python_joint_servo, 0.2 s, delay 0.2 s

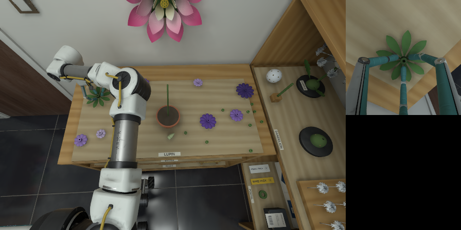R joints 106 9 -110 81 101 -73 -28, 663 51 785, 0 1 -100, -11 99 1, 30, tips 0 -21 200, 19 11 200, -18 11 199. Torso joints 243. Base. Camera 172 -343 1587, 40 -3 -91, -4 -100 2
arm.servo_j([1.852, 0.159, -1.914, 1.414, 1.764, -1.275, -0.481])
arm.gripper.move(0.030)
arm.move_thumb(0.000, -0.021, 0.200)
arm.move_index(0.019, 0.011, 0.200)
arm.move_middle(-0.018, 0.011, 0.199)
torso.move(0.243)
base.move(0.000, 0.000, 0.000)

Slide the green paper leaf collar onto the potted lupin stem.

arm.servo_j([1.849, 0.158, -1.916, 1.413, 1.764, -1.274, -0.482])
arm.gripper.move(0.019)
arm.move_thumb(0.000, -0.016, 0.199)
arm.move_index(0.014, 0.008, 0.200)
arm.move_middle(-0.014, 0.008, 0.199)
